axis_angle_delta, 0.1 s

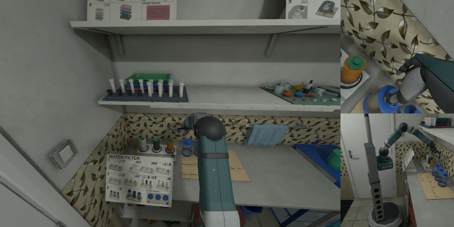R 692 -150 216, 0 0 -100, 97 -26 0, 39, tips 15 10 125, 15 84 125, 7 43 74. Base. Camera 27 148 847, 83 -23 -50, -27 -96 0

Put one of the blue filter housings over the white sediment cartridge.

position: -1.0 -2.9 0.2; rotation: 0.00 -0.02 -1.00 2.5; thumb: 0.0 0.0 0.0; index: 0.0 0.0 0.0; middle: 0.0 0.0 0.0
base: 0.0 0.0 0.0
